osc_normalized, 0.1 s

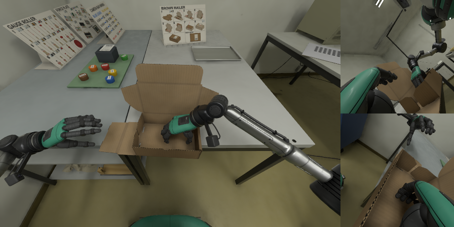R 443 -30 737, 1 0 -100, 10 99 0, 66, tips 15 7 124, 21 87 125, 4 88 125, -13 90 122, -28 92 108. L 417 261 810, 28 -81 -52, -3 53 -85, 96, tips 15 12 123, 21 -104 125, 4 -106 126, -13 -107 122, -28 -105 102. Base. Head 0 34. Camera 193 0 1187, 66 0 -75, 0 -100 0

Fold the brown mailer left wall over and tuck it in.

[0.000, 0.000, 0.000, 0.000, 0.000, 0.000, -0.41, 0.000, 0.000, 0.000, 0.000, 0.000, 0.000, 0.000, 0.000, 0.000, 0.000, 0.000, 0.000, 0.000, 0.000, 0.000, 0.000, 0.000, 0.000, 0.000, 0.000, 0.000, -1.00, 0.000, 0.000, 0.000, 0.000, 0.000, 0.000, 0.000, 0.000, 0.000, 0.000, 0.000, 0.000, 0.000, 0.000, 0.000, 0.000, 0.000, 0.000, 0.000, 0.000]
